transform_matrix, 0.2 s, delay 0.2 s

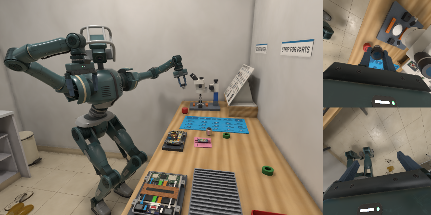R 336 -343 332, 0 0 -100, 0 -100 0, 110. L 375 514 215, 21 9 -97, 78 58 22, 31. Base. Camera 1088 -824 484, -55 78 -29, 83 56 -5
right matrix: 1.000 0.000 0.000 0.336 0.000 -1.000 0.000 -0.343 0.000 0.000 -1.000 0.332; gripper: 0.110
left matrix: -0.588 0.782 0.207 0.375 0.808 0.582 0.093 0.514 -0.047 0.222 -0.974 0.215; gripper: 0.031
base: 0.000 0.000 0.000

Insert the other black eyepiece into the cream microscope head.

right matrix: 1.000 0.000 0.000 0.337 0.000 -1.000 0.000 -0.343 0.000 0.000 -1.000 0.332
left matrix: -0.513 0.785 0.347 0.378 0.857 0.491 0.156 0.524 -0.048 0.378 -0.925 0.310; gripper: 0.000
